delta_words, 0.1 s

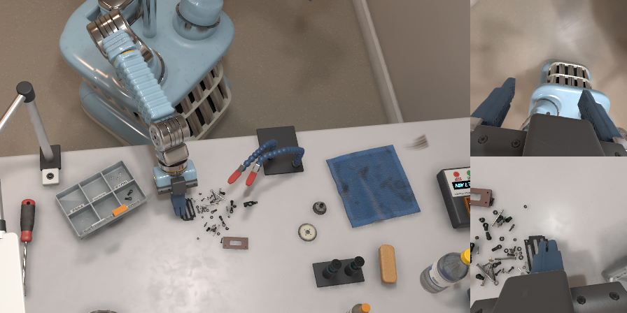R 20 1404 548, 14 87 -48, -96 0 -28, 2. L 384 1303 1205, 0 100 0, -59 0 -81, 94. Camera 1429, 10 89 44, 99 -11 0

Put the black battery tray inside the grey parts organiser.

R left 2 up 3 away 1 tipaway 0 open 1 L right 0 tipaway 0
